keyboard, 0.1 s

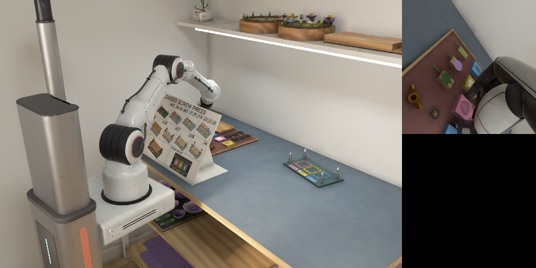R 5 772 1925, 25 95 19, -59 -1 81, 26, tips 21 33 176, 22 100 178, 9 62 106, -14 57 94, -31 56 84. Base. Camera 799, 0 38 92, 100 1 0

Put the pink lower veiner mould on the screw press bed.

-
